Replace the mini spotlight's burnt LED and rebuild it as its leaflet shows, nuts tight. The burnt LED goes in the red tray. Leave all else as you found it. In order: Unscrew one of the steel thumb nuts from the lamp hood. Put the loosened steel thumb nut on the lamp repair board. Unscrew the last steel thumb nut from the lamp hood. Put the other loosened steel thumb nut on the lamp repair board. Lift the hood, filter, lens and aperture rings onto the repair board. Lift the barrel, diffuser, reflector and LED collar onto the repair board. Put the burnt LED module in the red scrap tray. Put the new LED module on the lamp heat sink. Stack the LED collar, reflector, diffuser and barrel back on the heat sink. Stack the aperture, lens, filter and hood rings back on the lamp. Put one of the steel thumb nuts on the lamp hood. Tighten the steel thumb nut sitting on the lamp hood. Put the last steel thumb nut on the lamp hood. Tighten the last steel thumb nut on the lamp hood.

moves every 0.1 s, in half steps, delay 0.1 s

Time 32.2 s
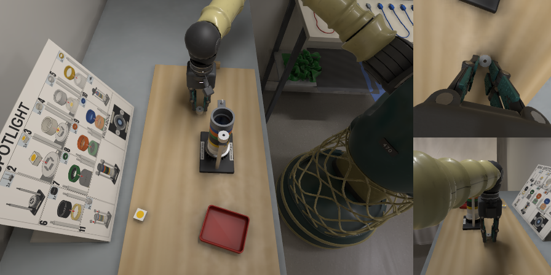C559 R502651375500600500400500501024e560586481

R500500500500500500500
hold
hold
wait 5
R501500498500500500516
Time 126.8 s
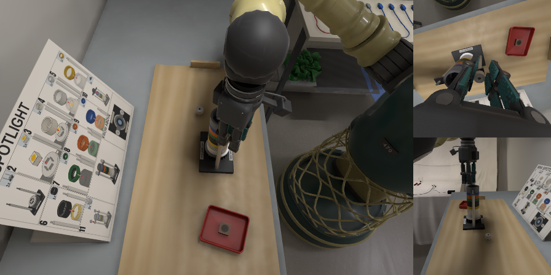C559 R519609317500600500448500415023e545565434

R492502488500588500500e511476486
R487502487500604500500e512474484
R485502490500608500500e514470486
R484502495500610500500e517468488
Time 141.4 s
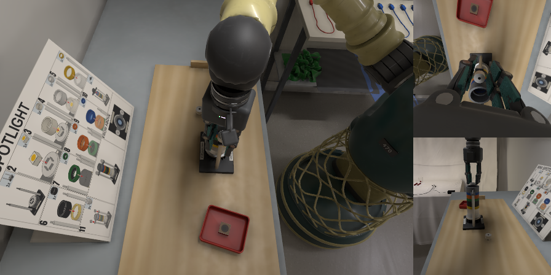C559 R513609315500600500402500521030e550556430

R517500504500392500500e483534512
R517500508500392500500e483532512
R515500510500394500500e484532513
R511500512502412501496e488526511
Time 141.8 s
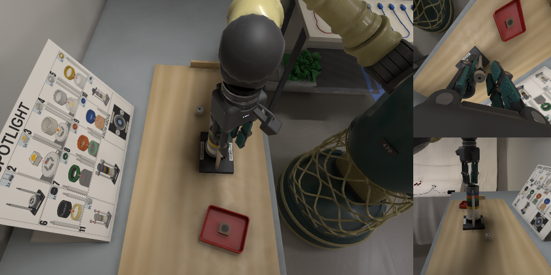C559 R517609316500600500418500442030e546563432

R506502505500454500500
R501500498500502500489
R495500491500556500500
R489498488501592498500e511472486
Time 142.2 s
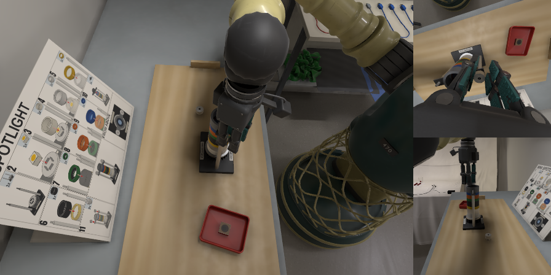C559 R519609317500600500445500417024e545566434

R486498489501606498500e512472484
R483500492500610500492e516468487
R483500496500610500500e519466489
R482500501500610500500e520466491
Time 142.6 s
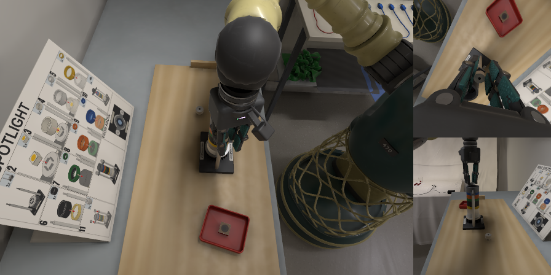C559 R515609315500600500402500478024e548560431

R483500505500610500500e521468493
R484500507503608500500e521468493
R487500510503608500500e522466495
R490498512500596500507e522468498
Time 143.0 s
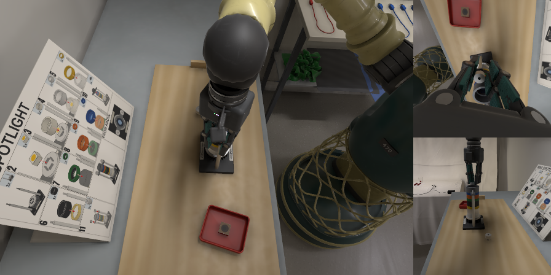C559 R511609316500600500418500558024e552553429

R497498507500554500500e516480500
R500498500502502501510e501498498
R506498492502446501506e486516499
R513500487500406500500e477530500
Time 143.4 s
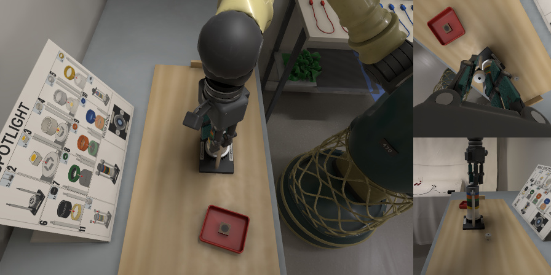C559 R510609317500600500448500586034e555549429

R516502487500392500500e476534501
R517500491500390500500e479534504
R519500495500390500500e479534507
R520500501500390500500e480534509
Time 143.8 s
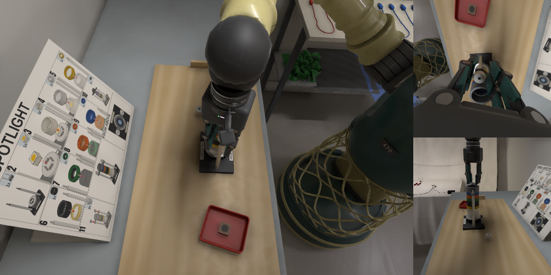C559 R513609315500600500403500525030e550556430

R517500504500392500500e483532512
R518500507499392502500e484534513
R517500508499394502500e485534516
R511500512500404500497e487528513
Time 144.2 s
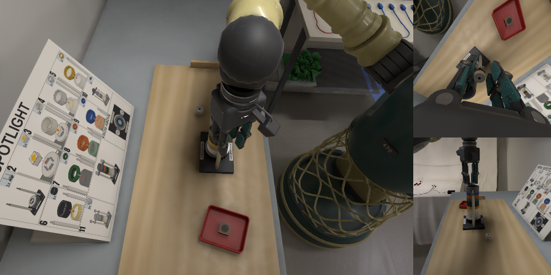C559 R517609316500600500416500445030e546563432

R507500508500444500500e492516507
R503500500500492500487e498502499
R496498492501546498500e505486491
R492500488501588498500e511474486
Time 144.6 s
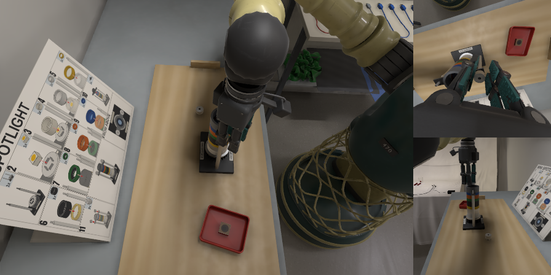C559 R519609317500600499446499416024e545567434

R486500489500606500500e515468484
R485500490500608500500e517466485
R484500495500610500500e516466487
R483500499501610498500e517468488
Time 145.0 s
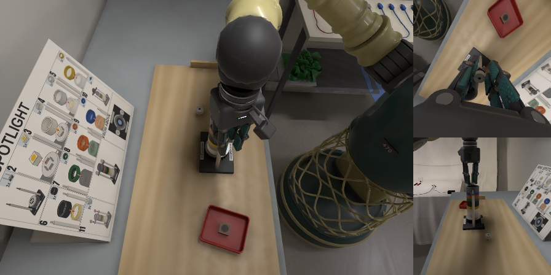C559 R516609315500600499403500474024e548560431

R483500502501608498500e520468491
R485500506500608500500e521466493
R485500509502610501500e522464498
R488500511502602501500e524466496
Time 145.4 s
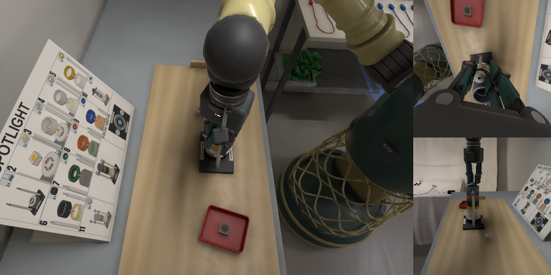C559 R512609316500600499416501554024e552553430

R494500508502564501500
hold
hold
R501500498500500500500
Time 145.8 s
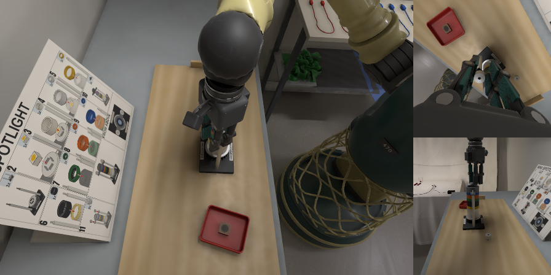C559 R510609318500600500451500587024e555549429

R501500498500492500510
R506500492500454500506
R510498488500412500500e479530501
R514500488500394500500e473538504
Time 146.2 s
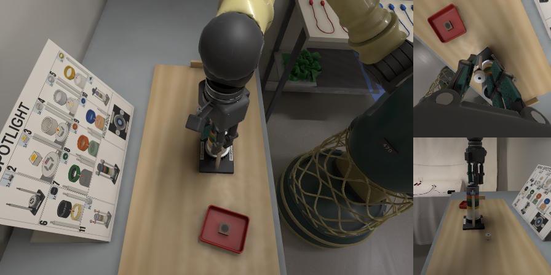C559 R511609317500600500439500579033e554550429

R515502491500392500500e475536506
R519500495500390500500e479534507
R520500498500390500500e483534509
R519500502499392502500e483532512
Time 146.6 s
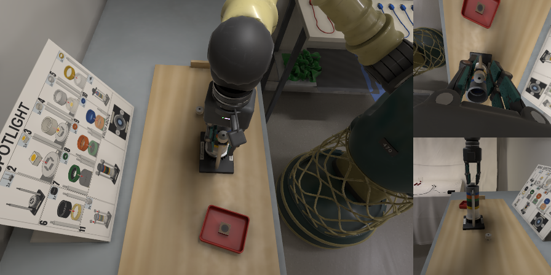C559 R514609315500600500400500508030e549557430

R518500507499392502500e483532512
R517500508500394500500e484532513
R512500510500400500497e486532512
R508500506500436500500
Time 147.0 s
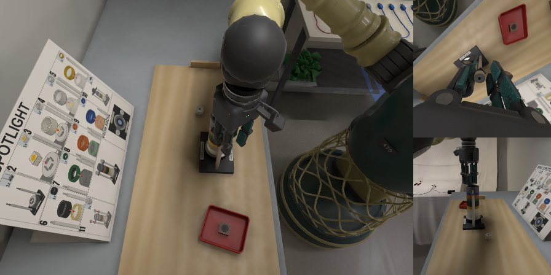C559 R518609316500600500426500433030e545565433

R503500502500482500487
R498498496501536498500
R492500488501580498500e510476488
R487500487500602500500e512472484
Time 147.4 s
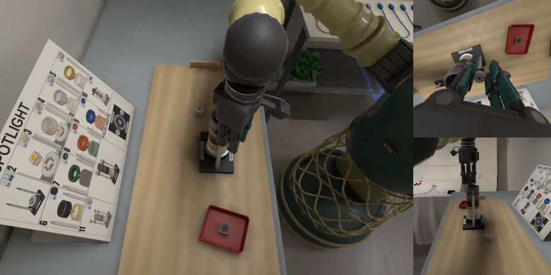C559 R518609317500600500438500421024e545566434

R485500490500610500500e514468486
R484500495500610500500e516468487
R483500499501610498500e519466489
R483500502501610498500e520466491
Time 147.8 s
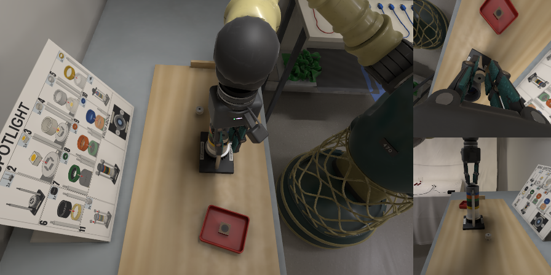C559 R515609315500600499400500490024e548559431

R483500505502610501500e521466493
R485500509502608501500e522466498
R488500511500606500507e524466499
R493500509500572500500e518476499
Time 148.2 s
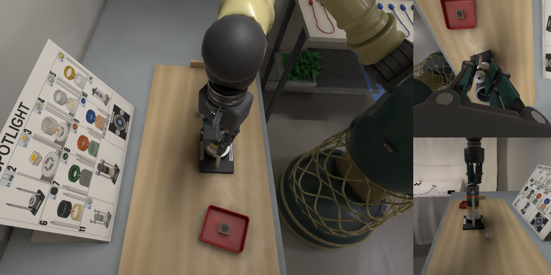C559 R511609316500600500426500567024e552552430

R498498503502524501510e507490498
R504498495502468501506
R510498488500418500500e480526499
R514500488500396500500e476536501
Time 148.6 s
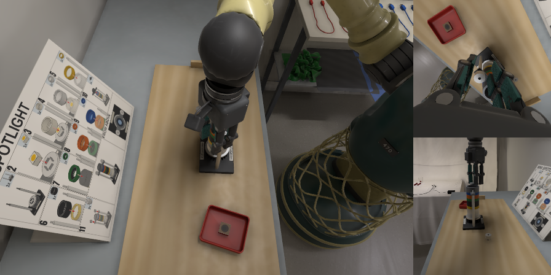C559 R510609317500600500442500581034e554550429

R515502491502392501500e478536502
R518500494502390501500e478534505
R521498496500390500500e480532509
R520500501500390500500e483532512
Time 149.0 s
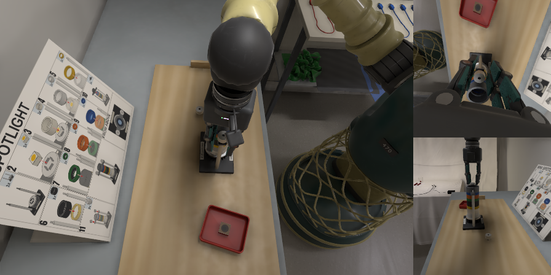C559 R514609315500600500401500513030e549557430

R518502507500390500500e484534513
R517500508500394500500e486532514
R514500511500396500497e486532514
R508500509500428500500
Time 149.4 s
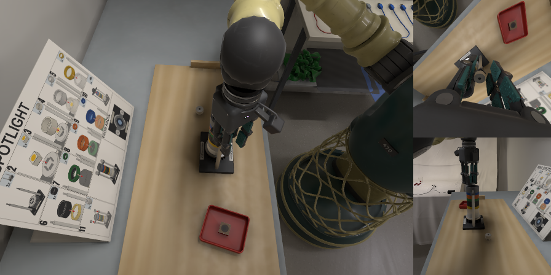C559 R518609316500600500423500436030e545564433

R503500502500472500482
R500500497500510500500
R498500493500538500500
R496500492501552498500e505486491
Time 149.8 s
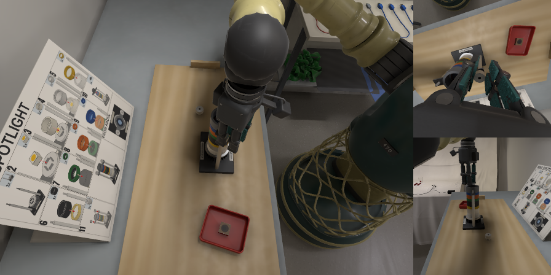C559 R518609317500600500444500417023e545567434

R493500492501556498500e505488491
R493500492500556500500e506486492
R493500492500554500500e508484493
R492500494500554500500e508484493
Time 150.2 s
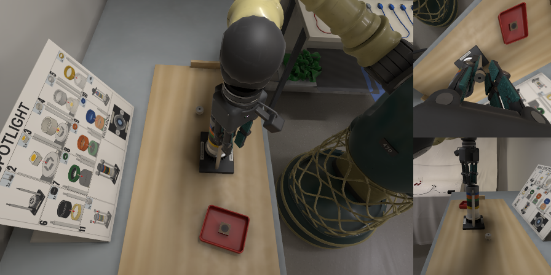C559 R517609316500600500416500446023e546563432

R493500497500554500500e508484496
R493500497500554500500e508484496
R491500498500556500500e509484495
R491500498498556499500e509484495
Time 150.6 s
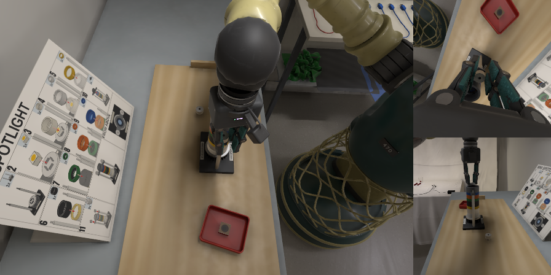C559 R515609315500600500401500484023e548560431

R491500498500556500500e508484496
R490500500500554500500e508484496
R492500501500554500500e510484498
R493500502500544500500
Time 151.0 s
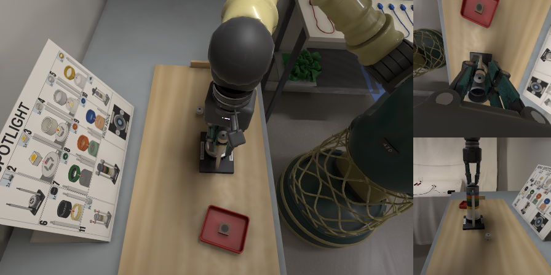C559 R513610315500600500403500526023e550556430

R494500501500530500500
R501500498500492500500
hold
hold
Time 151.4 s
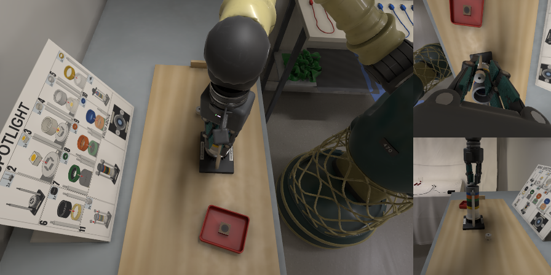C559 R512610316500600500409500542023e551554429

hold
hold
R500500500500498500510
R500500500500498500507
hold
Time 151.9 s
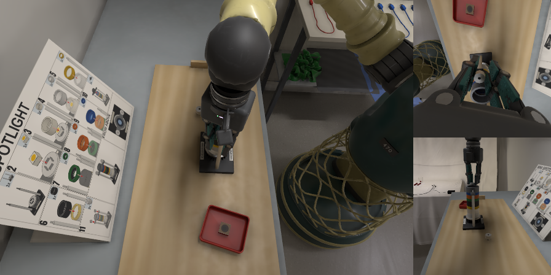C559 R513610316500600500408500539023e551554429

hold
R501494498
R501478498
R499462507500498500500e506494505
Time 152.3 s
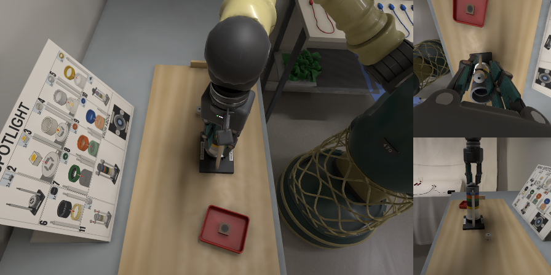C559 R512609316500600500408500539031e551554429

R496454530500492500500e507498523
R489460555500486500509e509504546
R485472580500484500500e512512566
R480490592500482500500e511522576
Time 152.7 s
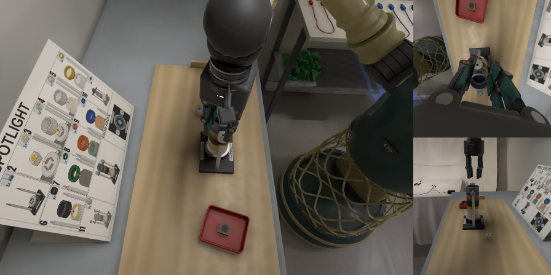C559 R511601322500600500406500534037e552554435

R479504596500480500500e512530578
R479514596502478501500e512536578
R481522595502476501500e511540576
R482532590500474500500e511544573
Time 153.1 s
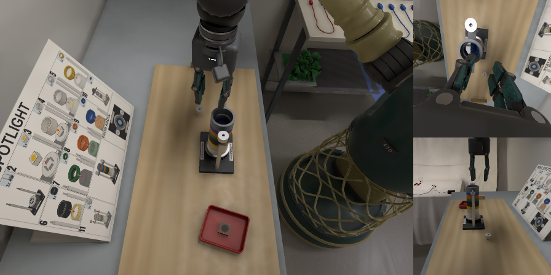C559 R507601343500600500402500519040e555560452

R482544586500472500500e511548570
R483556579503472500500e510550564
R485566570503474500500e508552557
R489576558500474500500e507552549
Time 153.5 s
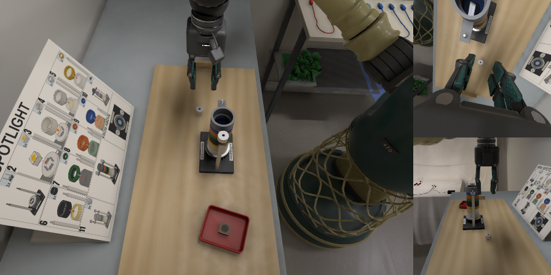C559 R503610362500600499400500498040e557571468

R491584547500476500500e508550545
R493588538502478501500e504548534
R497584523502480501500e501538524
R498572512500482500500e499532517
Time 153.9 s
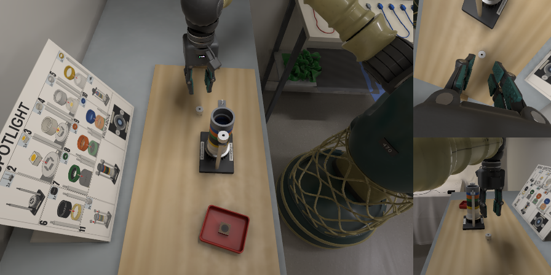C559 R500629373500600500402500479040e559582478

R499554504500484500500e497524510
R499538502500486500500
hold
R503502500
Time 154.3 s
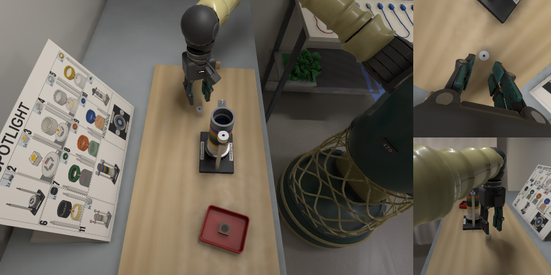C559 R500642375500600500406500467040e558588480

hold
hold
hold
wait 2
R500514497
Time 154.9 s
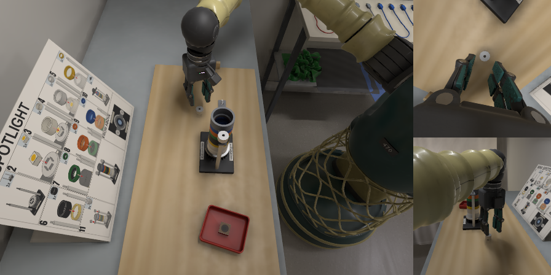C559 R500642375500600500406500466040e558588481

R500528497
R501534498
R500530500
R500522500
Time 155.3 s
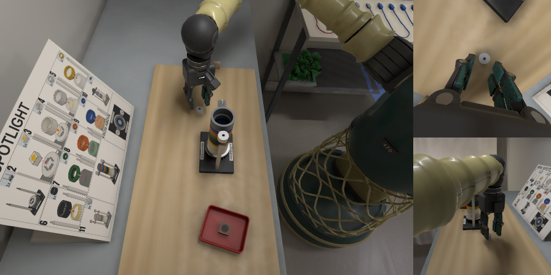C559 R500647375500600500406500466040e558589481

R501516498
hold
hold
R500498500500500500474
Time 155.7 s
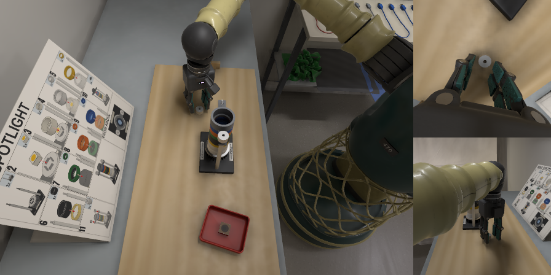C559 R500651375500600500406500466040e558590481

hold
hold
hold
hold
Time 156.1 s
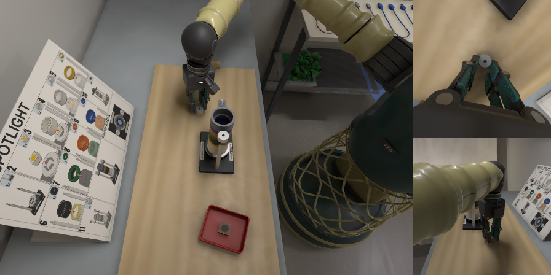C559 R500651375500600500406500466024e558590481

hold
R501476498
R501450498500498500500e504490501
R504422495500490500500e504482495
R505404491502480501500e503470490
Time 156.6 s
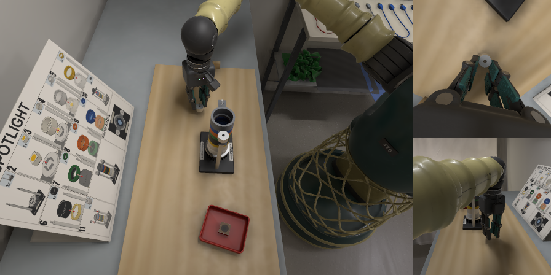C559 R500646375500600499406500466023e558589481

R509394482502474501500e501462480
R514394473500472500500e498458473
R517398463500468500500e495456465
R522404453500464500500e491454457
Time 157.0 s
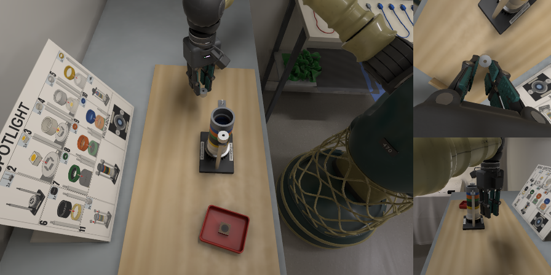C559 R502624372500600499414499450024e558581477

R529412441501462498500e490454451
R531422433500464500500e487456446
R532442428500466500500e486464448
R531466433500470500500e486474450
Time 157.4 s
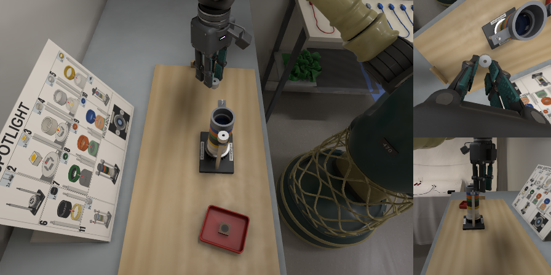C559 R507604359500600500431500428024e556571467

R522496453500474500500
R513516474500478500500
R505514491498486499500
hold
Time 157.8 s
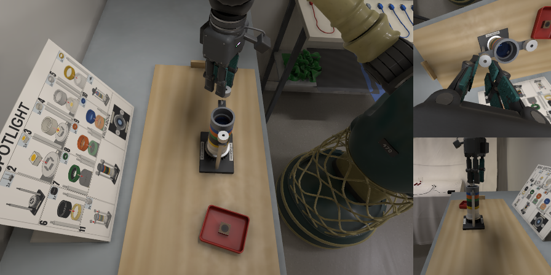C559 R512602349500600500447500415024e554568459

hold
hold
hold
hold
hold
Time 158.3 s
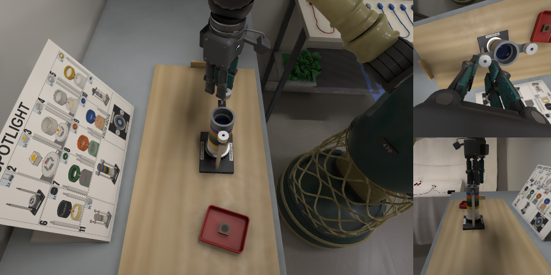C559 R512602349500600500449500414024e554568459

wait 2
R500502500
R498504503
R495506503
R495508503
R496508502
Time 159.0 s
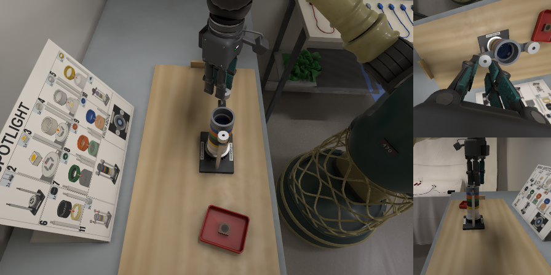C559 R511603349500600500449500414024e554569459

R500508500
R500508500
R500508500
hold
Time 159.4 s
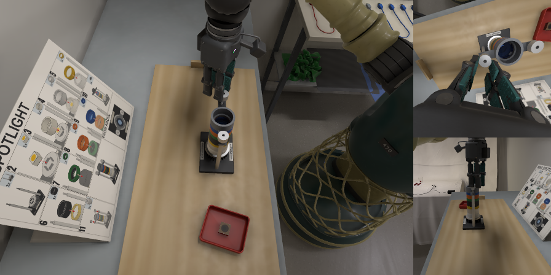C559 R511605350500600500449500414024e553570460

R501504498
R501506498
R501508498
R501508498
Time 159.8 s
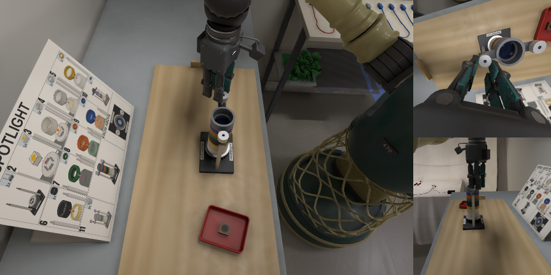C559 R511607350500600500449500414024e553570460

R501510498
R501510498
hold
hold
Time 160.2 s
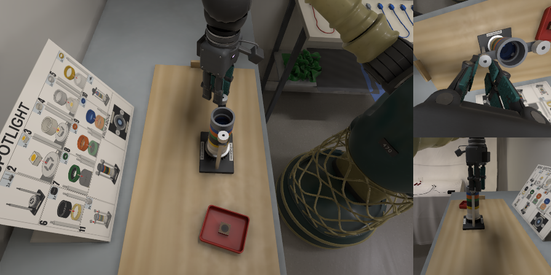C559 R511609350500600500449500414024e553571460

R506502505500542500500e504500508
R511502512500584500500e513490513
R514502511500598500500e518480512
R517502508501600498500e518476507
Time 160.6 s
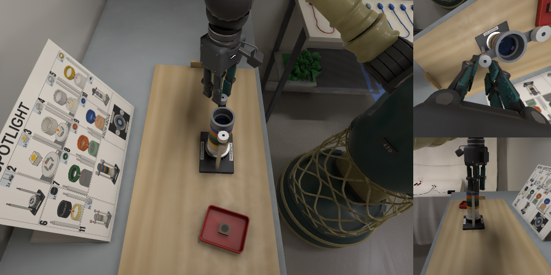C559 R512609351500600499425499434024e554570462

R519502505501602498500e517476504
R519502502502600497500e517474501
R520502498502600497500e515472497
R518502494502598497500e515470494
